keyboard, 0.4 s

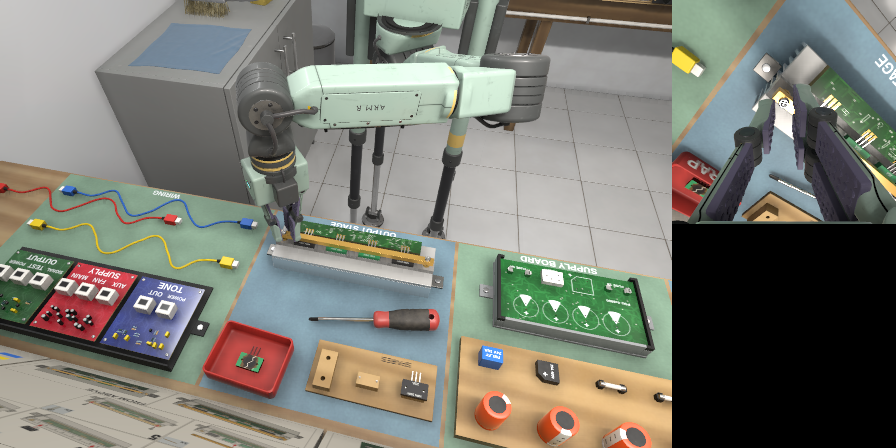R -91 546 467, 0 100 0, 89 0 46, 15. Camera 622, -1 75 66, 100 1 0

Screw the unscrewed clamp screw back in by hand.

> d3 r1 w4 q51 x1
